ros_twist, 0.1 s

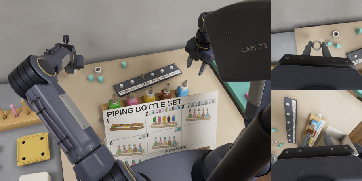R 467 -227 232, 0 0 -100, -86 -51 0, 47. L 703 245 108, 50 -9 -86, -19 -98 -1, 34. Base. Camera -133 235 951, 59 -21 -78, -28 -96 5

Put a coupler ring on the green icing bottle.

right_twist: {linear: {x: 0.000, y: 0.000, z: 0.000}, angular: {x: 0.00, y: 0.00, z: 0.00}}
right_gripper: {position: 0.047}
left_twist: {linear: {x: -0.197, y: -0.123, z: 0.071}, angular: {x: -0.04, y: -0.01, z: -0.60}}
left_gripper: {position: 0.000}
cmd_vel: {linear: {x: 0.000, y: 0.000}, angular: {z: 0.00}}
